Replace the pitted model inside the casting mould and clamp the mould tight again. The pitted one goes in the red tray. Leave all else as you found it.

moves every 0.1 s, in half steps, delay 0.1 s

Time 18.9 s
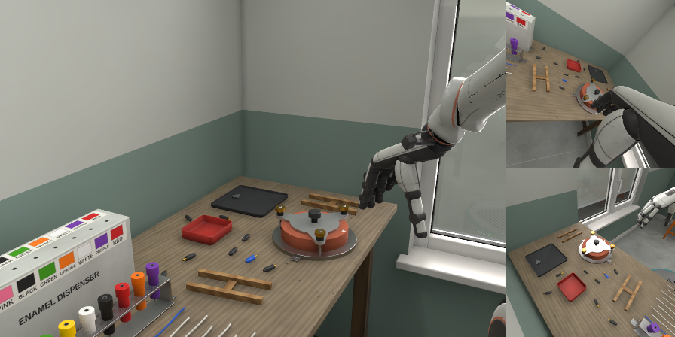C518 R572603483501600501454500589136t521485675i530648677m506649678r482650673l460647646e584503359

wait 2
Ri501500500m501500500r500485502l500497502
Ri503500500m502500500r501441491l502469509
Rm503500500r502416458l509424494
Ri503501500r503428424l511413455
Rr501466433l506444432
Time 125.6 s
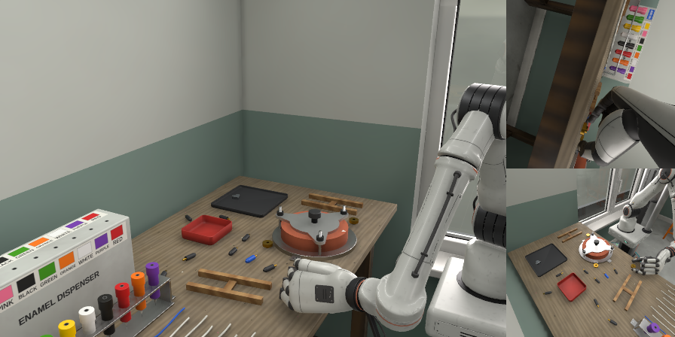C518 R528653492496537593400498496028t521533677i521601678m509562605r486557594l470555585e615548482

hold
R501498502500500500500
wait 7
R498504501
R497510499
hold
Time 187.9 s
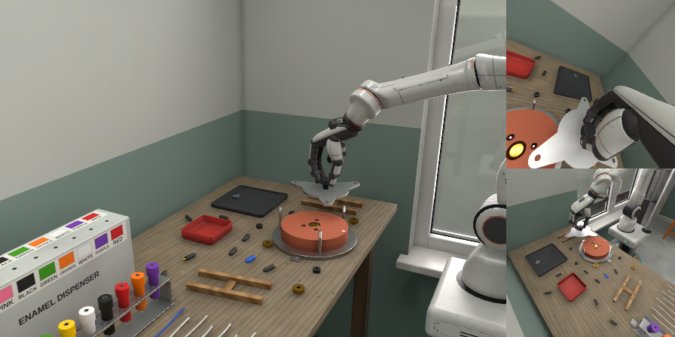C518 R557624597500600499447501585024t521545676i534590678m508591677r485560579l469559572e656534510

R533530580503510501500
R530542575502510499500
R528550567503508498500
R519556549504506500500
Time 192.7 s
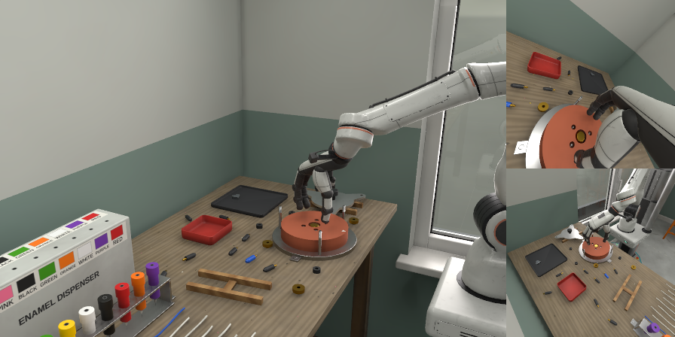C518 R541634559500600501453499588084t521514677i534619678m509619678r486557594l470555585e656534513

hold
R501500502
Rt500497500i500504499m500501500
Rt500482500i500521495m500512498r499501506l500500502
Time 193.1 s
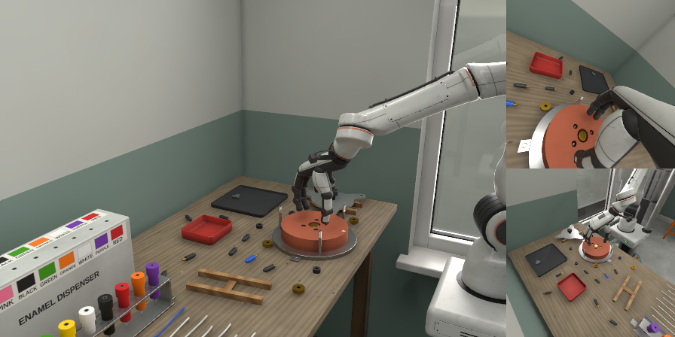C518 R541634559500600500453500588084t521514677i534619678m509619678r486557594l470555585e656534513

Rt500458492i498543485m499533491r497515539l501500522
Rt500444479i497552476m497553479r493564564l495530557
Rt500453475i497544475m497550476r492613546l488590554
Rt499473479i498525482m498530482r495612510l484620509
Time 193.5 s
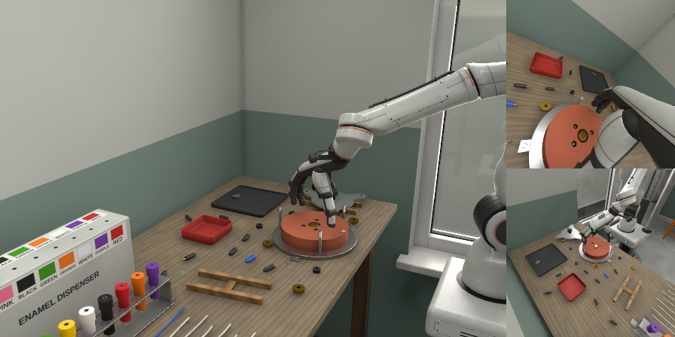C518 R541634559500600500453500588136t522464666i531668660m507662664r481590650l468565628e656534513

Rt500491491m499515489r503569485l491589480
Rt500497495l498538475
Rr504507495l501510490
R500508500r501503498l500506492
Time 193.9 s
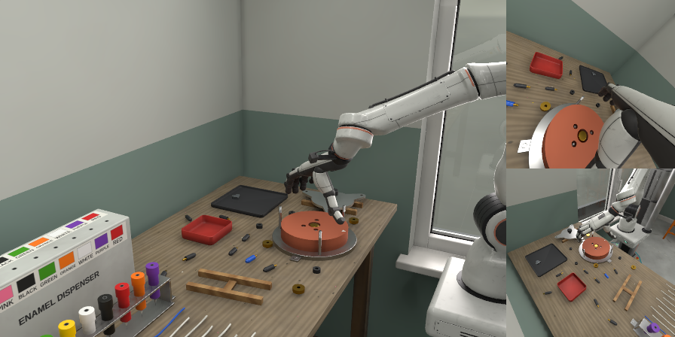C518 R541634559500600500453500588136t521448650i530685647m506684650r481683645l456673623e656534513

R500526500m500500499l500504494
R500542500
R500550500
R500546500
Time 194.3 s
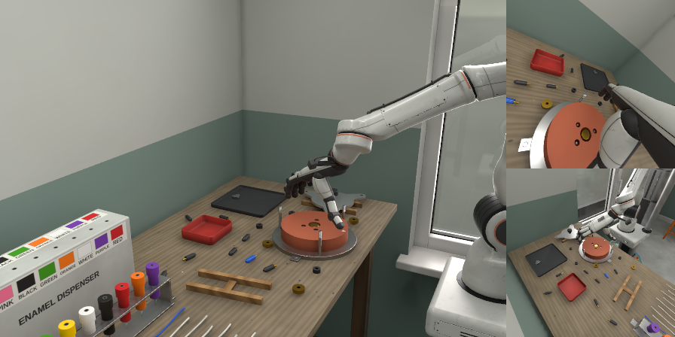C518 R541641559500600500453500588136t521448649i530685647m506685648r482686643l457676620e652534514

R502540499
R503524501
R503510501
hold
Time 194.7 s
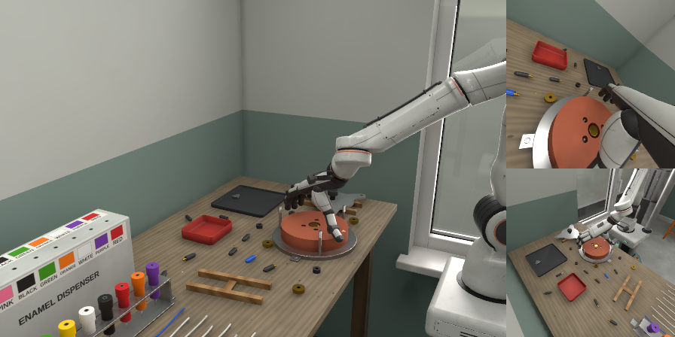C518 R541648559500600500453500588136t521448649i530685647m506685648r482686643l457676620e649534514

hold
Rt500503502i500497503m500498503r500497503l501496505
Rt500505504i500495506m500495506r500495505l502494507
Rt500505503r500495505l502494507
Rt500506504i500496505m500495505r500496505l502494506
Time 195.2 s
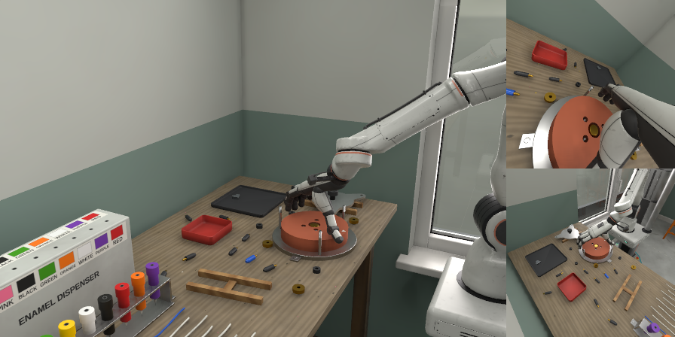C518 R541648559500600500453500588136t521451652i530681651m506682652r482682647l459671627e650534514

Rt500505503i500495505m500495505r500496505l501494506
Rt501504506i500494505m500495505r500496505
Rt500504507i500494506m500495505r500495505l500496504
Rt500504506i500495505m500495505r500494505l500494505
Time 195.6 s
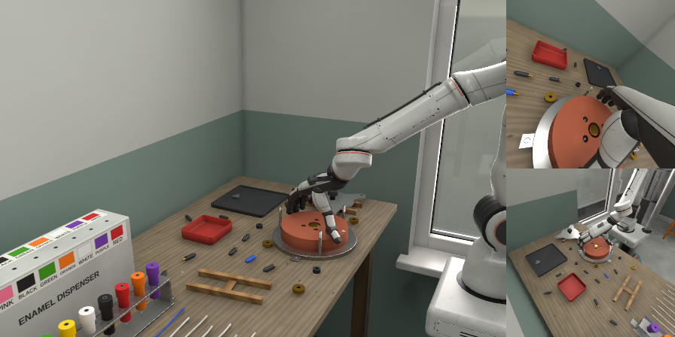C518 R541648559500600500453500588136t521457657i530675657m506676658r482677653l460664633e650534514

Rt500504504i500495505m500495505r500494505l500494505
Rt500501501i500494505m500495505r500495505l500495504
Rt500498496i500499500m500495504r500495504l500495504
Rt500501500i500496502m500498500r500494505l500503497
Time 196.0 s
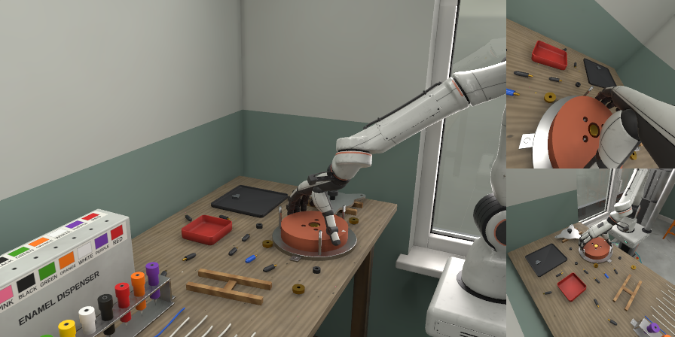C518 R541648559500600500453500588136t521460662i530671662m506671664r482671658l460658638e650534514

Rt500513506i500491503m500496500
Rt501524512i500486506m500493501
Rt501525511i499484506m500491502
Rt500524510i499482508m500489504r500498501l499503497
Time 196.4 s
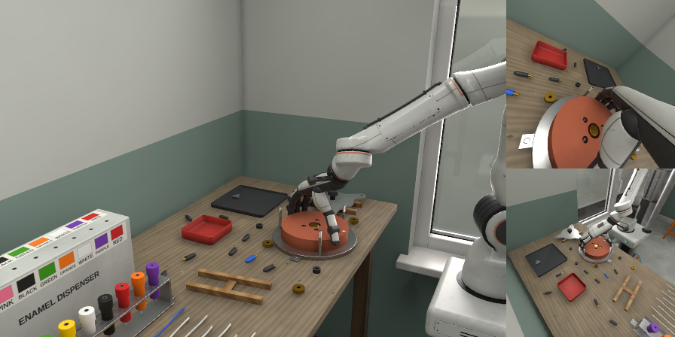C518 R541648559500600500453500588136t522464663i530669663m506669664r482665663l461657639e650534514

Rt500525510r500497502l499503498
Rm500489504
Rr500495502
hold
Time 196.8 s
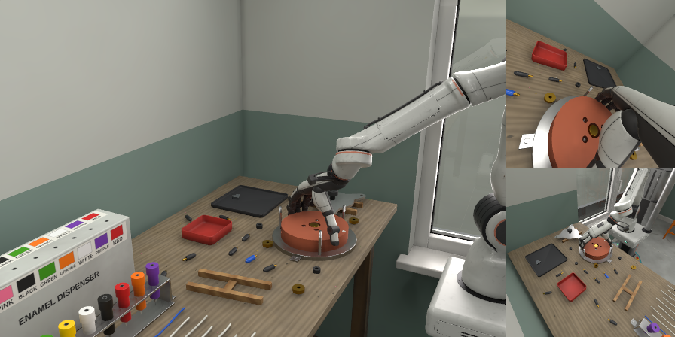C518 R541648559500600500453500588136t522465665i530669663m506668665r482665664l460659637e650534514

hold
hold
Rt498524508i500481507m500489503
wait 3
R500498500t497522508m500488503r501495502
R500492500
R500486500
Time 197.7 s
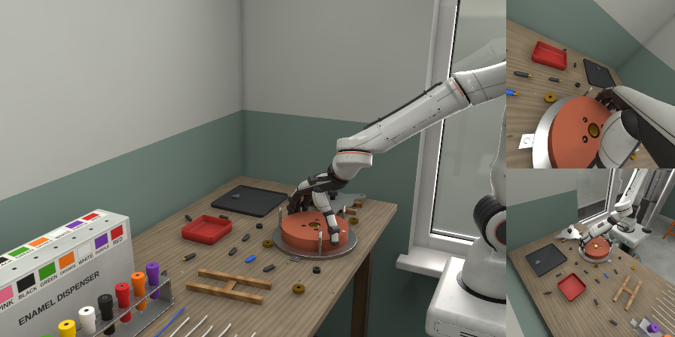C518 R541648559500600500453500588136t522465664i530669663m506668665r482664664l460660637e650534514

R501478502
R501470502
R500464500
R500456500
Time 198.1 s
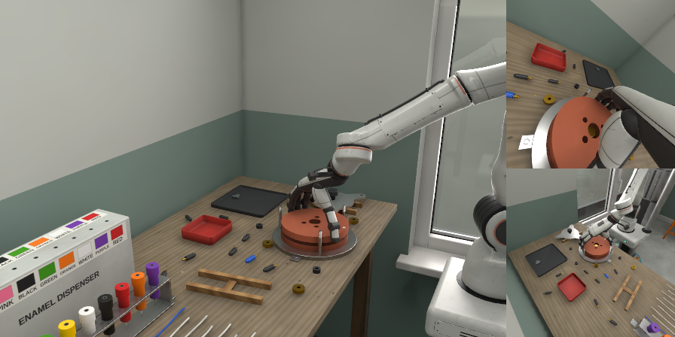C518 R541644559500600500453500588136t522465664i530669663m506668665r482664664l460660637e652534514

R500452500
R503450501t497521508
R499450498
R487454486
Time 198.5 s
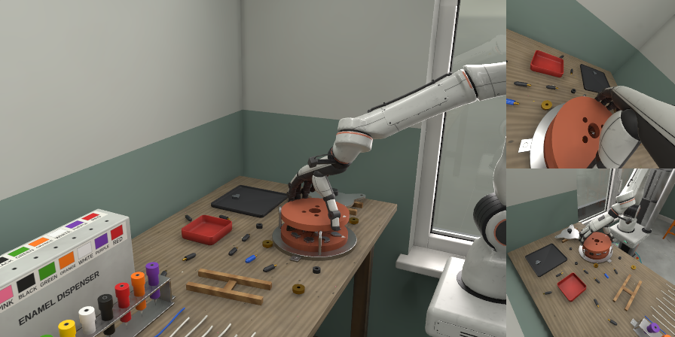C518 R541634559500600500453500588136t521465664i530669663m506668665r482664664l460660637e656534513

R473464470500502500500
R454476448500504500500t498520508m501487504
R440488433500504500500
R434496427499504498500
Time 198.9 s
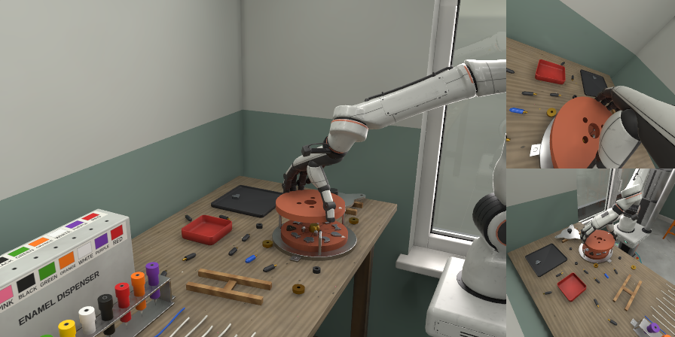C518 R533628551499600500455500589136t521465664i530668664m506668665r482664664l460660637e650534514

R434502427499506498500
R434508427500506500500t499520507m500488503r500495502
R434510427498504501500
R435512429498504501500
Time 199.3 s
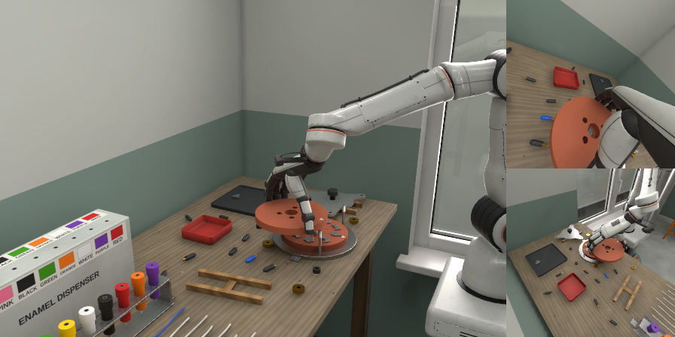C518 R518629535500600501459499591136t522465664i530668664m506668666r483663664l460660637e633536512

R435514429498504501500
R438518430498504501500
R439518431498506501500
R439522431499506503500t497518507i500481508r500494502
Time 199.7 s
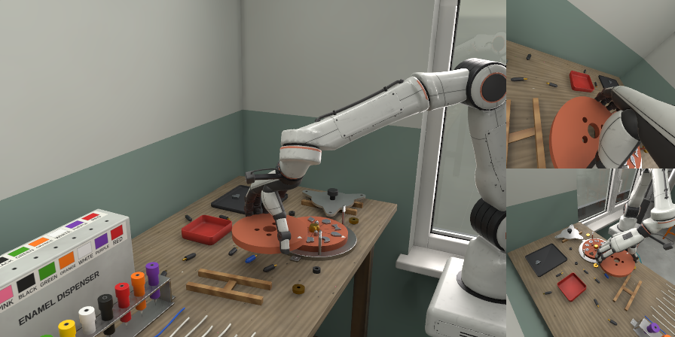C518 R504634519501600501463500593136t523465664i530668664m506668666r482663665l460660637e616541507

R439526431499504503500
R442532432498504501500
R445538437498504501500
R456544452
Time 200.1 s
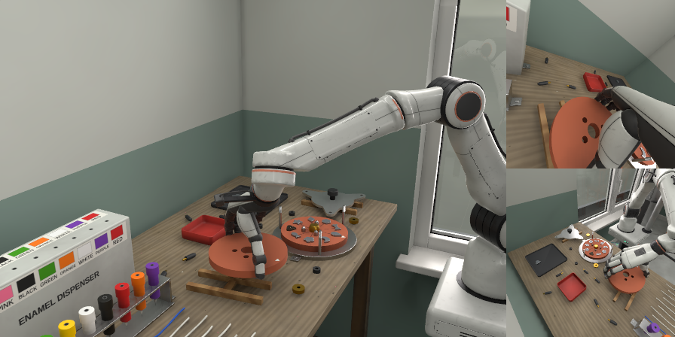C518 R490641504501600501467500595136t522465664i530668664m506668666r482663665l460660637e600551499

R470546464499502503500
R486536485
R498524497t496517506i499480507m500487503r501494502
hold
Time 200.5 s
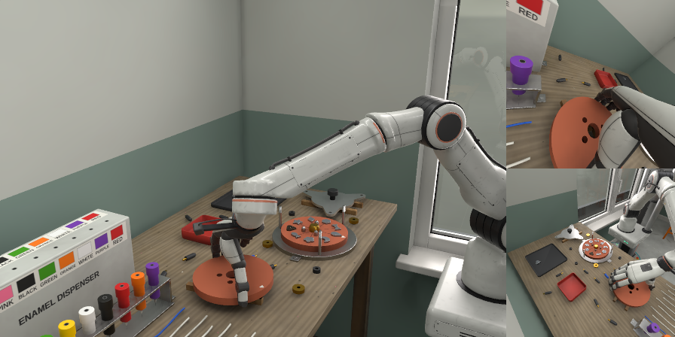C518 R484651497500600501469499595136t522465665i530668664m506668666r482663665l460660637e594557496

R503498501
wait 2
R504502502t496512505i500485506m500490503r501495502
Rt499504502i500495502m500497501r500498501
Rt500499500i500501500m500501500r500501500
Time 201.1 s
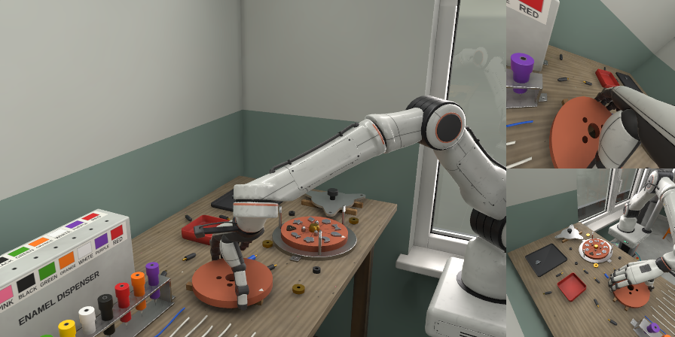C518 R484651497499600500468500595136t522464665i530670663m506669665r482665664l460660637e594556496

Rt498498499i500501499m500501499r500501499l500502499
Rt499497498i500501499m500501498r500502498l500503498
Rt498497498i500501498m500502497r500502497l500504497
R503500501500500500500t500494495i500505494m500505494r500507494l500507493
Rt500492488i500510489m500510490r500510490l498512487
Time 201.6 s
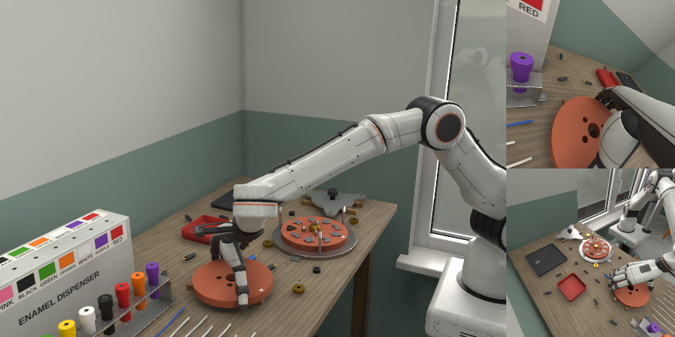C518 R484652497500600500469500595136t521459661i530672660m506672662r482668661l460663634e594557496

Rt500488486i500513486m500513486r500514486l496516482
Rt500492491i500509490
Rt501493495r500510491
Ri500501499r500506494l499504495
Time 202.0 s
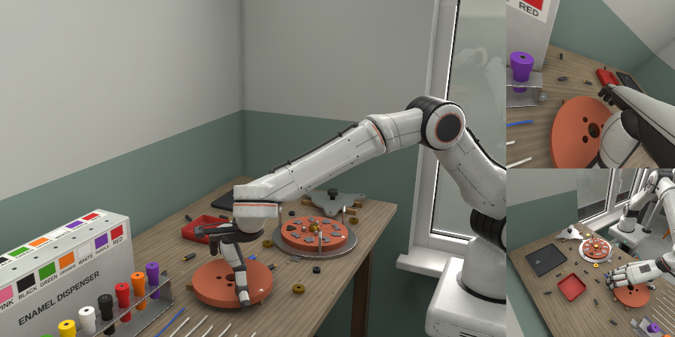C518 R484652497500600500468500595136t521449650i530684647m506685648r482682647l456678618e594557496

hold
hold
hold
hold
R503494501
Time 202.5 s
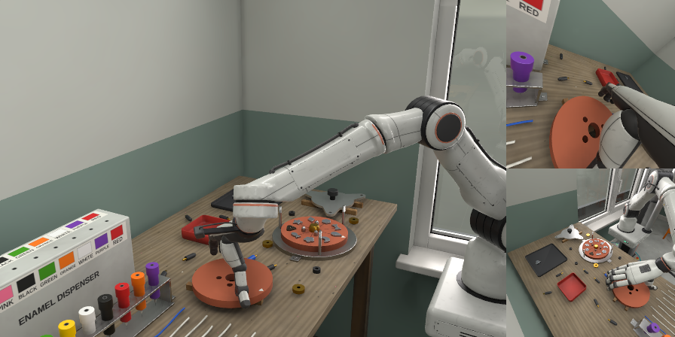C518 R484652497500600500468500595136t521447649i530685647m506685648r482686643l456680615e594557496

R503478501
R503458501
R503448501
R503452501
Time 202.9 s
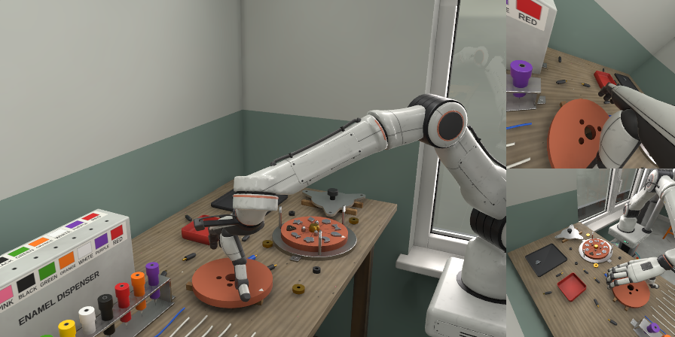C518 R484645497500600500468500595136t521447649i530685647m506685648r482686643l456680615e596555497

R501470502
R503490501
hold
R502498499
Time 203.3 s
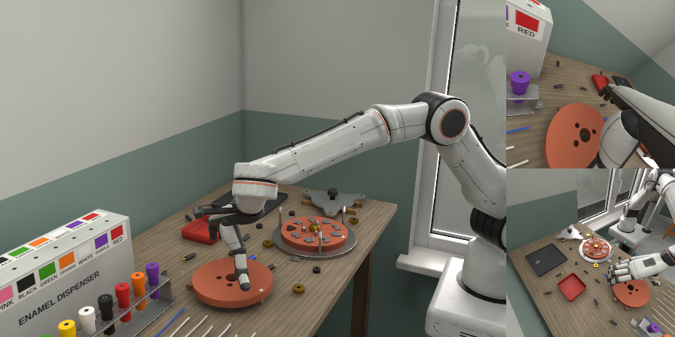C518 R484641497500600500468500595136t521447649i530685647m506685648r482686643l456680615e597554497

hold
Rt500503503i498496506m500490505r500498502
Rt502513513i495485517m499450512r499471513l501490512
Rt503524520i493475523m501402493r500410508l505445533
Rt498531521i494470522m503395460r503381466l511393515
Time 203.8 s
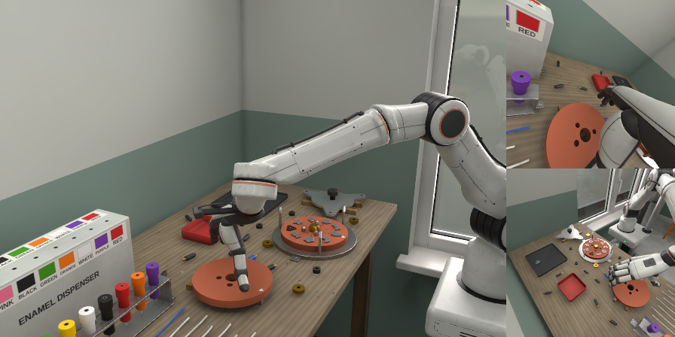C518 R484641497500600500468500595136t523459661i525672662m505633659r481650657l457664632e596555497

Rt502524514i496477514m503430452r504407441l512390464
Rt502515507m502473466r504460448l509432441
Rt500506502i499494502m501495488l504481453
Rm500498493l501498486
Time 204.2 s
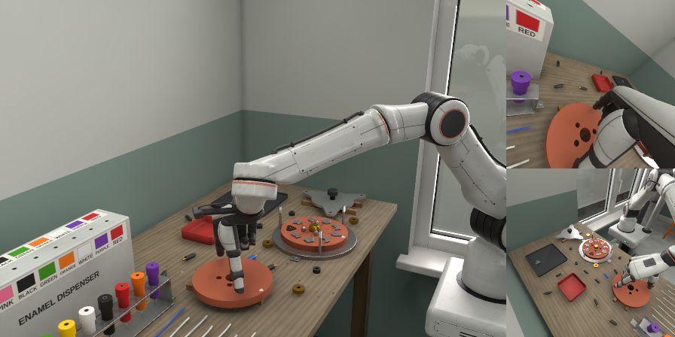C518 R484641497500600500469500595100t524484675i522647677m508563610r486557599l469555591e596555497

Rr500500497l501500497
Rt499500500r500500497l501500497
Rr500500497l500501496
Rr500500497l500500498
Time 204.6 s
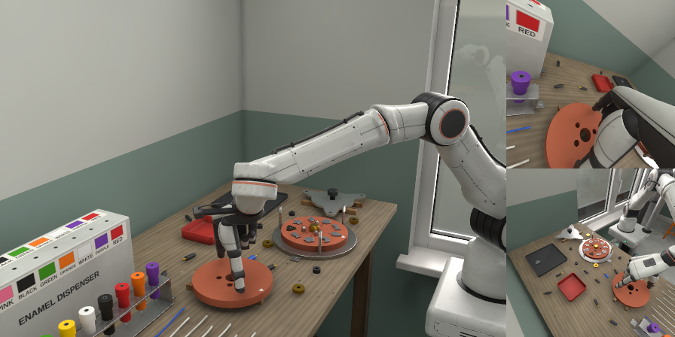C518 R484641497500600500468500595098t522484675i521644678m508562606r486557595l470555586e596555497

Rl500501499
Rr500500499
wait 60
B501499500
B510499500
B525500500
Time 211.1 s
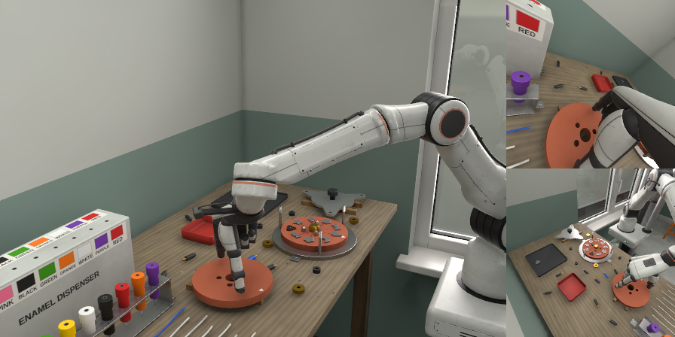C518 R484641498500600500468500595098t522484675i521644678m508562606r486557594l470556585e595555498

B539501500
R498502504 B543500500
B537500500
B522500500
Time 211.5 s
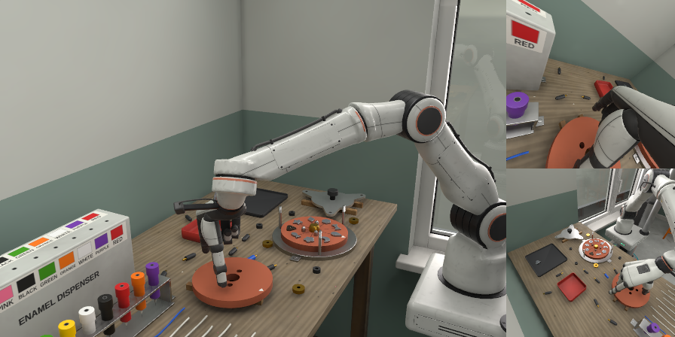C518 R470641506500600500468500595098t522484675i521644678m508562606r486557594l470556585e581555506

hold
hold
hold
hold
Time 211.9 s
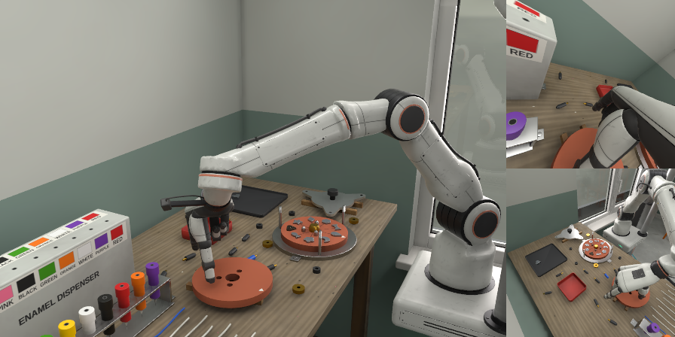C518 R468641507500600500468500595098t522484675i521644678m508562606r486557594l470556585e580554507

hold
hold
hold
hold
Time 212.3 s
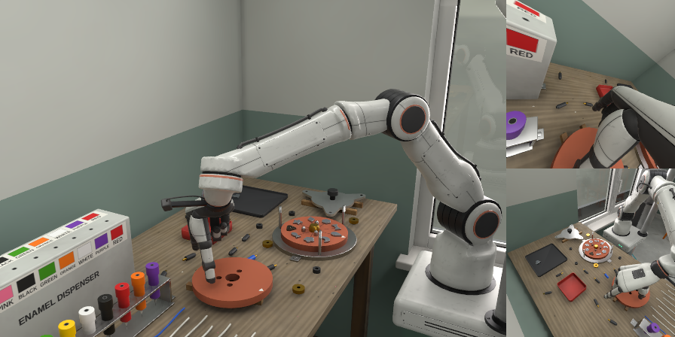C518 R467641508500600500468500595098t522484675i521644677m508562606r486557594l470556585e580555507

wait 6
R507494505500502500500t500508502i500498501
R513490511500506500500t500514502i500492501
R518486519500510500500t500517501i500489500
R524488525500514500500t500512500i500489500
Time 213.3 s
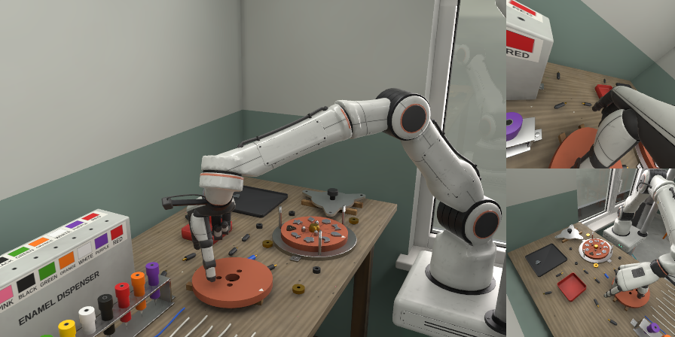C518 R469640509500600500471500596085t522494677i521638679m508562606r486557594l470556585e581553508

R532490530501518502500t500510499i500491499
R536492534503522501500t500511500i500489500
R537492536502522499500t500513500i500488500
R538494538502524499500t500513500i500487500
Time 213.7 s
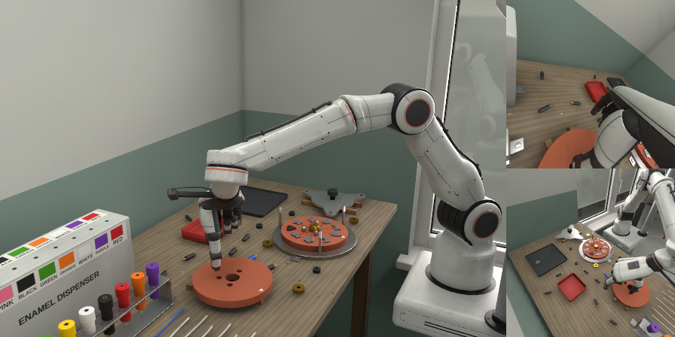C518 R475638516499600501485499599063t522509676i522625678m508562606r486557594l470556585e584551510

R542496540502524499500t500510497i500488496
R540496541502524499500t500509493i500488488
R540496541502524499500t500509486i501488480
R539498539503524498500t501508485i502490483
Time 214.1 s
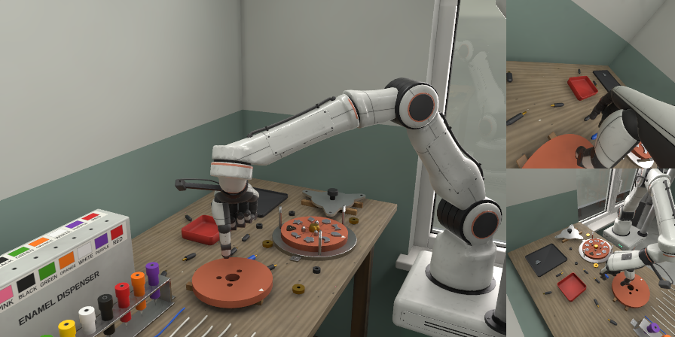C518 R484638524499600501503499600040t522523672i522607670m508562606r486557594l470556585e587548513

R542498540503524498500t500503492i502490490
R541498538501524497500t501505491i502490497
R541498538501524497500t502510494i501494500
R539498539502524499500t502511495i501495500
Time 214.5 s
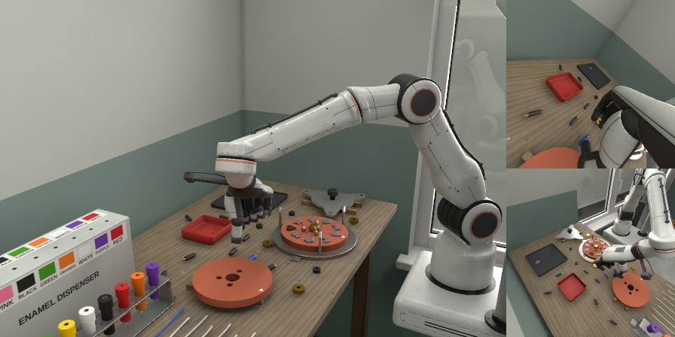C518 R492638533500600502521498598026t523531658i524594656m508562606r486557594l470556585e589547516

R539500539503524498500t501508498i500496500
R540502541503526498500t500505500
R540502541501524497500t500502500
R540500541501524497500
